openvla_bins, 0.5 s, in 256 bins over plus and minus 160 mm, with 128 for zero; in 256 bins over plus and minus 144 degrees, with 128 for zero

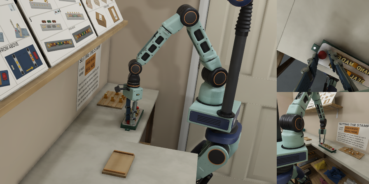R -43 140 1915, -10 94 34, -54 -34 77, 33. Base. Camera 1665, 10 -93 -35

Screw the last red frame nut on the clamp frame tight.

128 129 128 130 111 122 69 128 128 128
